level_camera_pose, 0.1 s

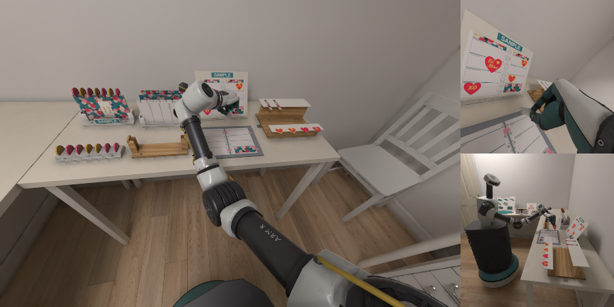R 21 350 596, 24 90 37, 53 -44 72, 0, tips 15 34 124, 18 46 124, 6 44 66, -10 41 59, -22 41 54. Base. Head -26 34. Camera 1262, 7 71 70, 100 -9 0
R505587399524590537553456572000t500500500i500500500m500500500r500500500l500500500 B500500500 E500500

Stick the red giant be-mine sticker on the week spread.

R501596394525592531559461570001t501504499i501496498l501500500 E501500
